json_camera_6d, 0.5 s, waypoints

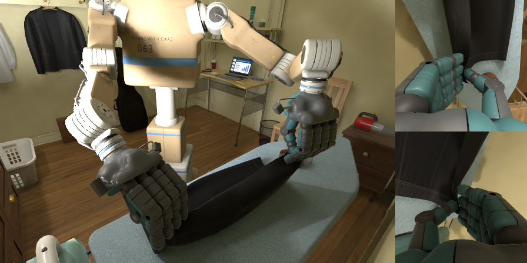R -63 189 439, 60 80 -4, 64 -51 -58, 0, tips 0 -22 178, 43 2 182, 14 2 182, -14 2 182, -43 2 182. L 296 59 616, 2 91 41, -37 -37 85, 0, tips 0 19 181, 43 -5 183, 14 -5 183, -14 -5 183, -43 -5 183. Camera 1359, 1 -89 -45
{"right": {"position": [-0.063, 0.189, 0.439], "rotation": [0.481, -0.327, 0.813, 0.637, -0.507, -0.581], "gripper": 0.000, "thumb": [0.000, -0.022, 0.178], "index": [0.043, 0.002, 0.182], "middle": [0.014, 0.002, 0.182], "ring": [-0.014, 0.002, 0.182], "little": [-0.043, 0.002, 0.182]}, "left": {"position": [0.296, 0.059, 0.616], "rotation": [-0.929, 0.164, -0.332, -0.370, -0.373, 0.851], "gripper": 0.000, "thumb": [0.000, 0.019, 0.181], "index": [0.043, -0.005, 0.183], "middle": [0.014, -0.005, 0.183], "ring": [-0.014, -0.005, 0.183], "little": [-0.043, -0.005, 0.183]}}

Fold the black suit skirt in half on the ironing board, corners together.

{"right": {"position": [-0.073, 0.180, 0.450], "rotation": [0.473, -0.329, 0.817, 0.650, -0.496, -0.576], "gripper": 0.000, "thumb": [0.000, -0.003, 0.171], "index": [0.043, -0.005, 0.179], "middle": [0.014, -0.005, 0.179], "ring": [-0.014, -0.005, 0.179], "little": [-0.043, -0.005, 0.179]}, "left": {"position": [0.286, 0.053, 0.630], "rotation": [-0.934, 0.157, -0.321, -0.357, -0.353, 0.865], "gripper": 0.000, "thumb": [0.000, 0.007, 0.176], "index": [0.043, -0.001, 0.181], "middle": [0.014, -0.001, 0.182], "ring": [-0.014, -0.001, 0.181], "little": [-0.043, -0.001, 0.181]}}
